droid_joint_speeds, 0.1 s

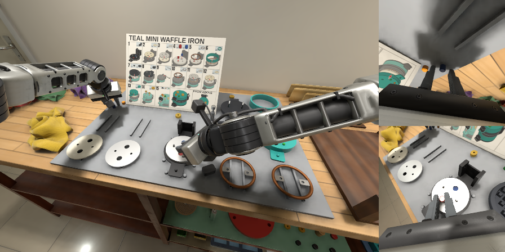R joints 99 31 -113 125 41 -44 -110, 409 26 69, 45 54 -71, 76 -65 0, 14. L joints 93 30 -118 44 94 -51 39, 687 357 32, 44 16 -88, -34 94 0, 32. Torso joints 399. Base. Head 1 42. Camera 124 2 409, 74 1 -67, 2 -100 0

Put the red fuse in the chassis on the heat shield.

[-0.14, -0.08, -0.02, -0.12, -0.14, 0.02, 0.03, 0.90, 0.00, 0.00, 0.00, -0.01, 0.00, 0.00, -0.01, 0.71, 0.000, 0.000, 0.000, 0.00, 0.00, 0.00]
